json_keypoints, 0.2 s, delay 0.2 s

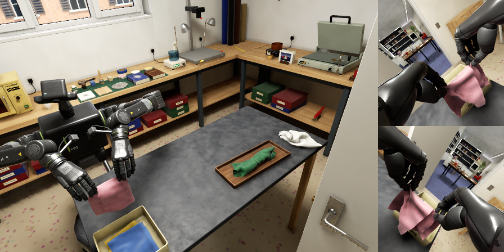R 631 -58 229, 27 20 -94, 90 28 32, 0, tips 19 40 123, 22 55 126, 5 53 125, -13 48 122, -27 50 110. L 631 51 230, 27 -20 -94, -90 30 -32, 0, tips 14 -39 124, 21 -52 126, 4 -54 126, -12 -47 122, -28 -49 109. Base. Camera 1295 -64 823, -70 46 -54, 59 80 -8
{"right": {"points": [599.0, -82.2, 341.5, 622.4, -60.7, 225.3, 640.4, -55.1, 231.7], "thumb": [18.9, 39.8, 123.2], "index": [22.1, 55.4, 125.9], "middle": [5.3, 52.9, 124.8], "ring": [-12.8, 47.8, 121.9], "little": [-27.0, 49.8, 109.6]}, "left": {"points": [599.1, 75.8, 342.5, 622.3, 54.4, 226.3, 640.2, 48.4, 232.7], "thumb": [14.1, -39.3, 124.3], "index": [21.1, -52.4, 126.0], "middle": [4.2, -54.1, 126.3], "ring": [-12.4, -47.1, 121.6], "little": [-28.1, -48.9, 109.4]}, "base": [0.0, 0.0, 0.000]}

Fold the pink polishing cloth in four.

{"right": {"points": [644.8, -81.3, 339.9, 680.7, -59.9, 226.9, 697.9, -54.1, 235.3], "thumb": [19.3, 70.1, 107.5], "index": [19.4, 35.1, 116.6], "middle": [5.1, 44.4, 120.4], "ring": [-12.8, 47.7, 121.9], "little": [-27.1, 49.8, 109.6]}, "left": {"points": [645.3, 77.8, 339.3, 680.9, 55.8, 226.4, 698.1, 49.9, 234.8], "thumb": [19.8, -72.1, 107.3], "index": [19.0, -33.2, 116.9], "middle": [4.5, -42.6, 120.4], "ring": [-12.4, -47.0, 121.6], "little": [-28.0, -48.9, 109.4]}, "base": [0.1, 0.1, 0.000]}
